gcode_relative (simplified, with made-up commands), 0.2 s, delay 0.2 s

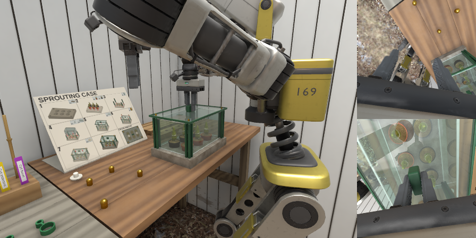R 301 -121 991, -1 0 -100, 94 -34 0, 18. L 349 239 1124, 0 0 -100, 44 -90 -1, 64. Base. Camera 86 687 1156, 31 -92 -25, -95 -31 -2

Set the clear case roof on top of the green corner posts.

T1 G91 G1 X-0.3 Y0.0 Z-1.2 A0.0 B0.0 C0.0 S9.1
